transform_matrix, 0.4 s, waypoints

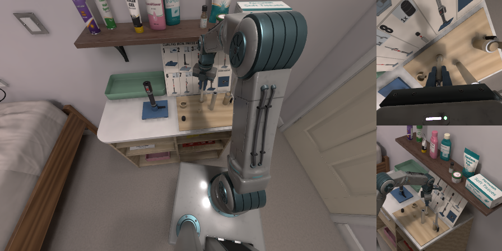R 559 146 819, 0 0 -100, -28 -96 0, 12. Camera -8 159 1305, 53 6 -84, 12 -99 0
matrix: 0.961 -0.275 0.004 0.559 -0.275 -0.961 0.001 0.146 0.004 -0.002 -1.000 0.819; gripper: 0.012

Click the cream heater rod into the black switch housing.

matrix: 0.961 -0.275 0.004 0.559 -0.275 -0.961 0.003 0.146 0.003 -0.004 -1.000 0.833; gripper: 0.000
